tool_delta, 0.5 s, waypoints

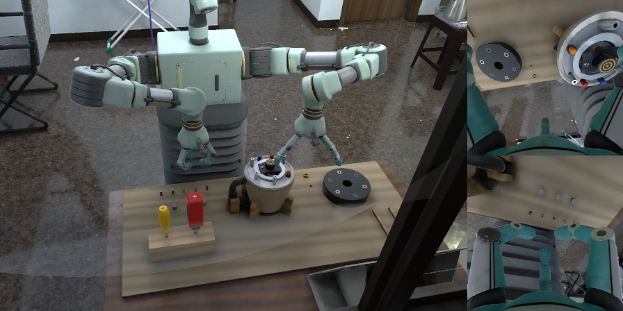R -105 880 991, -1 100 0, -100 -1 8, 34, tips 0 -25 132, 22 13 133, -22 13 133. L 245 821 976, 0 100 -1, -86 -1 -50, 142, tips 0 107 129, 94 -54 130, -93 -53 131. Base. Camera 1046, 2 65 76, 100 -3 0

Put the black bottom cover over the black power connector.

R468467598501500500499t500500501i500500501m500500500 L532374560501500500500t500500500i500500500m499500499 B500500500
